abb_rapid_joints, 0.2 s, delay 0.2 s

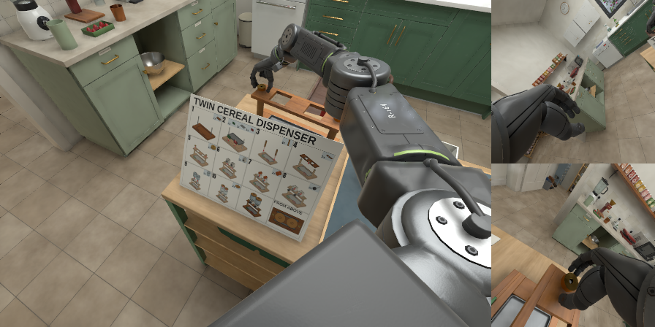R joints 82 44 -89 29 116 -53 -44, 672 -461 182, 0 0 -100, 95 33 0, 40, tips 13 13 104, 20 66 106, 5 66 105, -8 34 56, -18 33 50. L joints 115 73 -93 96 102 -51 -9, 573 330 455, 36 -11 -93, -79 50 -36, 16, tips 13 -25 105, 20 -53 105, 5 -54 106, -8 -34 55, -18 -33 50. Torso joints 854. Base. Head -33 52. Camera 118 -40 637, 52 -33 -79, -54 -84 0
T_ROB_R: MoveAbsJ [81.6,43.6,-89.0,28.5,116.2,-53.2,-44.1], vmax, fine, tool0;
T_ROB_R: g_MoveTo 40.0;
T_ROB_R: Set_thumb [12.6,13.1,104.2];
T_ROB_R: Set_index [20.2,65.5,105.5];
T_ROB_R: Set_middle [5.1,65.9,105.2];
T_ROB_R: Set_ring [-8.5,33.9,55.5];
T_ROB_R: Set_little [-17.8,33.2,49.8];
T_ROB_L: MoveAbsJ [115.0,73.3,-93.0,96.5,102.2,-51.4,-8.7], vmax, fine, tool0;
T_ROB_L: g_MoveTo 16.2;
T_ROB_L: Set_thumb [12.9,-24.7,104.6];
T_ROB_L: Set_index [19.7,-53.2,105.3];
T_ROB_L: Set_middle [5.3,-53.8,105.6];
T_ROB_L: Set_ring [-7.9,-34.0,55.3];
T_ROB_L: Set_little [-17.7,-33.0,50.2];
Set_torso [854.4];
Set_base [0.0,0.0,0.0];
Set_head [-32.5,52.0];

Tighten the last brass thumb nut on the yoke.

T_ROB_R: MoveAbsJ [81.6,43.5,-89.1,28.5,116.2,-53.1,-44.1], vmax, fine, tool0;
T_ROB_R: g_MoveTo 29.2;
T_ROB_R: Set_thumb [12.6,18.1,104.1];
T_ROB_R: Set_index [20.2,59.5,105.5];
T_ROB_R: Set_middle [5.1,59.8,105.2];
T_ROB_R: Set_ring [-8.5,34.0,55.1];
T_ROB_R: Set_little [-18.4,33.3,49.3];
T_ROB_L: g_MoveTo 16.7;
T_ROB_L: Set_thumb [12.9,-24.5,104.6];
T_ROB_L: Set_index [20.2,-52.9,105.3];
T_ROB_L: Set_middle [5.2,-53.5,105.5];
T_ROB_L: Set_ring [-7.9,-34.0,55.4];
T_ROB_L: Set_little [-17.5,-33.1,50.2];
Set_base [0.0,0.1,0.0];
